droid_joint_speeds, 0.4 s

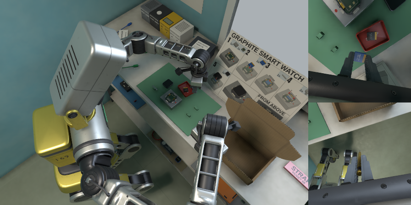R joints 112 53 -89 109 -72 102 -141, 398 -222 230, 1 0 -100, 31 -95 0, 8. L joints 80 23 -76 75 -101 97 20, 527 116 77, 0 0 -100, 50 86 0, 25. Torso joints 303. Base. Camera 190 -426 1017, 12 49 -86, 95 -32 -5

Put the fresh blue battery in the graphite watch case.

[0.00, 0.00, 0.00, 0.01, 0.00, 0.00, 0.00, 1.00, 0.00, -0.01, 0.00, 0.00, 0.00, 0.00, 0.02, 0.80, 0.000, 0.000, 0.000, 0.459]
